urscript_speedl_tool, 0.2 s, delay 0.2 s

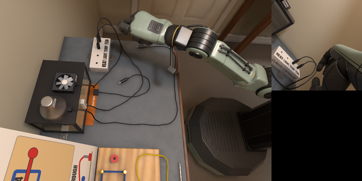R 16 484 450, -39 75 53, -83 -54 15, 9, tips 22 36 129, 24 77 130, 8 53 90, -14 48 79. Camera 1423, 7 90 42, 100 -8 0

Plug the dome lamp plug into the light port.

speedl(in_tool([-0.101, -0.073, -0.001, 0.47, 0.38, 1.22]), a=5)
rq_move(235)
set_thumb([0.000, 0.000, 0.000])
set_index([0.000, 0.000, 0.000])
set_middle([0.000, 0.000, 0.000])
set_ring([0.000, 0.000, 0.000])
